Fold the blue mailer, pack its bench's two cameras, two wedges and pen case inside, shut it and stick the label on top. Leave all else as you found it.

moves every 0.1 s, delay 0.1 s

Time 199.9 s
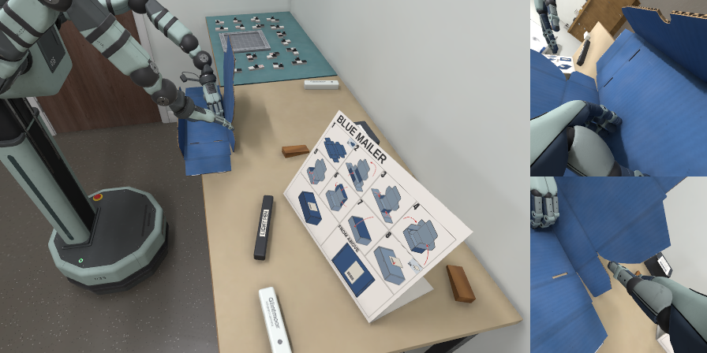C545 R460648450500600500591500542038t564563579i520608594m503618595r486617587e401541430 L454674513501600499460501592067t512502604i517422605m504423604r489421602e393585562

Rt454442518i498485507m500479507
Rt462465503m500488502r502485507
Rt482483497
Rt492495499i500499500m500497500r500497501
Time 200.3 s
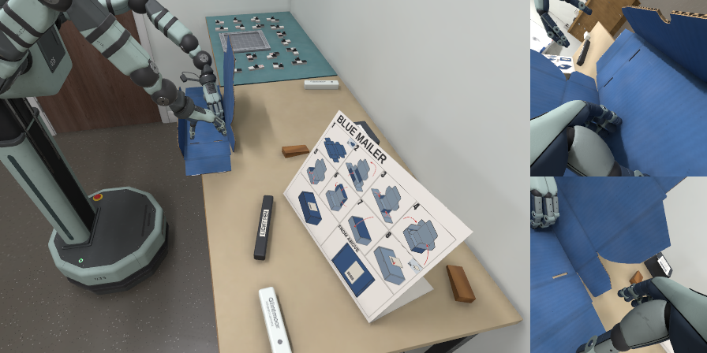C545 R460648450500600500591500542081t518495605i517586605m503591605r490592602e401541430 L454674513501600499460501592067t512502604i517422605m504423604r489421602e393585562

R508507500500501500500t496504500i500498500m500495500r500495500
R520518498500502500500t498507501i500495500m500492501r500492500
R528526497500502500500t499506500i500494499m500490500r500490500
R529527497500502500500t500504500i500495499m500489500r500490500
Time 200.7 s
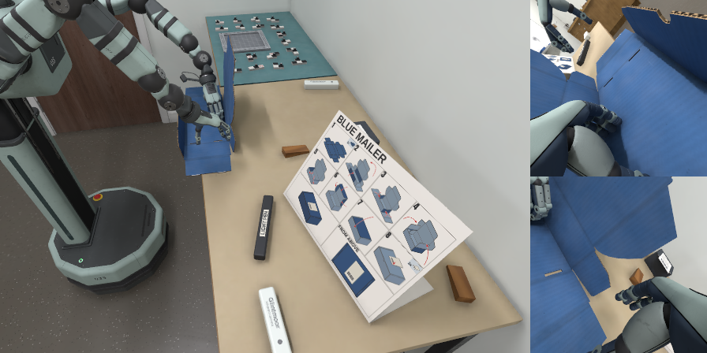C545 R466653449500600500592500540073t513497605i517579607m503585605r490585602e404545430 L454674513501600499460501592067t512502604i517422605m503423604r489421602e393585562

R527527501500502500500t500504500m500495500r500496500
R523527507500502500500t500504500i500502499m500496500r500496500
R514524518t500501500m500499500
R503519529t500507500i500497500m500497500
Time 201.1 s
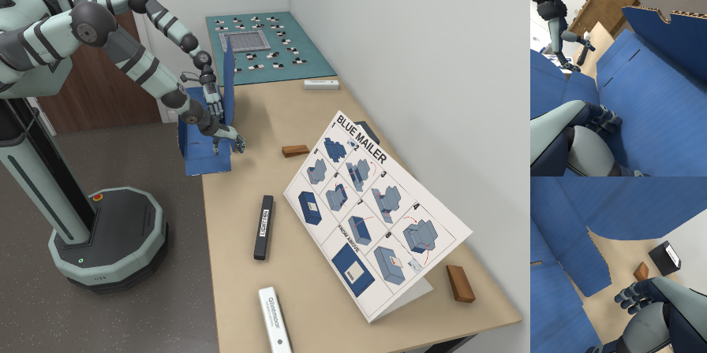C545 R477665451499600500593500537063t513502605i517577606m503577605r490577602e411560432 L454674513501600499460501592067t512502604i517422605m504423604r489421602e393585562

R488511526t500501500i500499500m500499500 L496508503
R473503511t500504500i500498500m500499500
R465496503t500498500
R464495506500499500500i501500500
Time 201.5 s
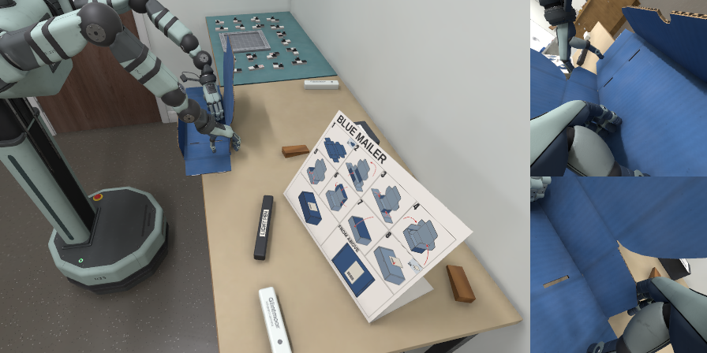C545 R470669459500600500593500537058t513505605i517576606m503575605r490576602e412562437 L454674513501600499460501592067t512502604i517422605m504423604r489421602e393585562

R470497509499495500500
R479500509499490499500
R484504509499485500500
R488506508498482500500i502497500 Li500498500
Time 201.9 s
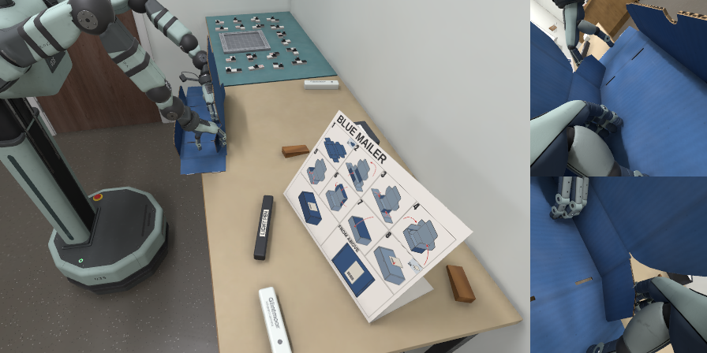C545 R459667461502600499589499545061t513503605i515578605m503575605r490576603e409556439 L453673514501600499460502592064t511501604i518424605m504424605r490421602e393585562

R489508508498481500500 L500509501
R489509509497480500500i504496500m500501500
R487510513496479500500i505496501
R487510518496479499500i506496501
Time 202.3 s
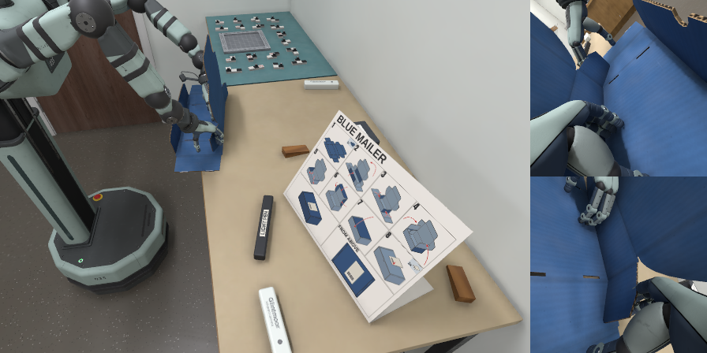C545 R457668461506600497576498565061t513503605i513577604m503575605r490576603e410557437 L453673514502600498460502592062t511501604i518428606m503424605r492424603e392585563

R487509523495479499500
R489507525494478498500i507497501
R492505527494478497500i508499501
R495503529494479496500i508502501
